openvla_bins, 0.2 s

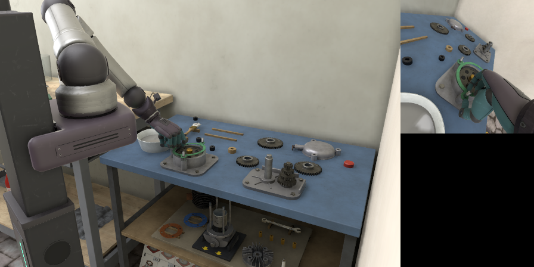R -95 58 1250, 11 89 45, 92 7 -38, 14, tips 17 25 106, 18 62 107, 7 45 64, -10 42 57, -22 41 52. Base. Camera 572, -1 -92 -38

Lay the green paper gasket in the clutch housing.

128 129 129 128 128 128 26 128 128 128 128 128 128 128 128 128 128 128 128 128 128 128 128 128 128
